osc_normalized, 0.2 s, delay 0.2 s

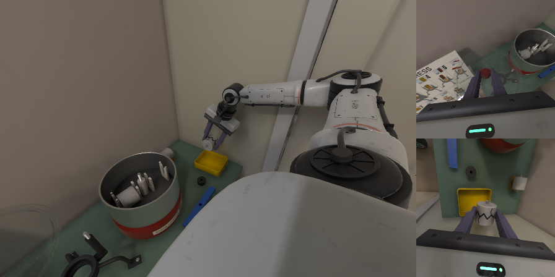R 409 -583 138, 35 -2 -94, 94 -7 35, 55. L 471 46 317, 54 -26 -80, -43 -90 0, 28. Base. Camera 115 -75 598, 42 -68 -60, -86 -52 0

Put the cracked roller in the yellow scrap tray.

[-0.001, 0.002, -0.194, 0.000, 0.000, 0.000, 0.30, 0.000, 0.000, 0.000, 0.000, 0.000, 0.000, 1.00, 0.000, 0.000, 0.000]
